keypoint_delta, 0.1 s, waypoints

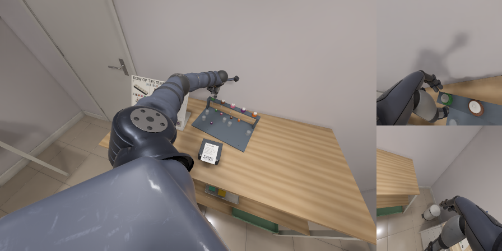R 469 199 -326, 0 100 0, 89 0 46, 96, tips 15 -12 123, 21 106 124, 4 106 125, -13 107 122, -28 104 102. L 184 574 755, 0 100 0, 11 0 -99, 42, tips 15 -18 125, 23 -75 126, 7 -75 126, -10 -40 66, -21 -39 60. Base. Head 63 51. Camera 725, 0 77 63, 100 0 0

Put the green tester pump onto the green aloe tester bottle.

R500500500 L501513500500501506501500497t500500500i500500500m500499500r500500499l500500500 B500500500 E499500
